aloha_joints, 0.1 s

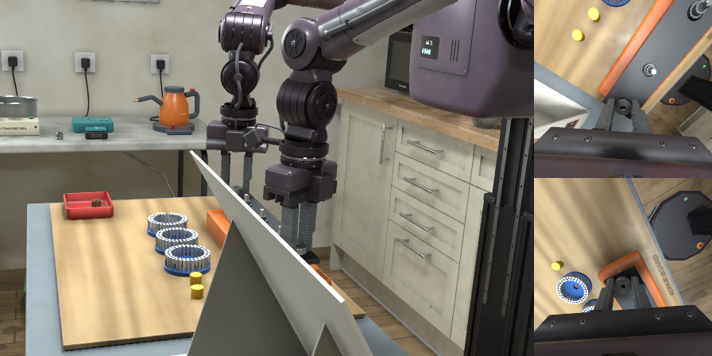R joints 98 35 -112 103 -71 2 92, 460 -141 98, 0 0 -100, -91 42 0, 27. L joints 109 36 -127 105 -61 7 -84, 464 180 98, 1 0 -100, -87 -49 -1, 27. Torso joints 787. Base. Camera 828 1040 435, -33 -91 -25, -94 33 5
[1.894, 0.630, -2.218, 1.841, -1.069, 0.123, -1.465, 0.24, 1.706, 0.606, -1.962, 1.798, -1.236, 0.033, 1.608, 0.24, 0.787, 0.000, 0.000, 0.000]

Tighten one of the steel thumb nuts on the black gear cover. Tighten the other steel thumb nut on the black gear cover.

[1.897, 0.634, -2.221, 1.843, -1.064, 0.125, -1.947, 0.16, 1.710, 0.603, -1.966, 1.798, -1.235, 0.036, 2.091, 0.16, 0.787, 0.000, 0.000, 0.000]
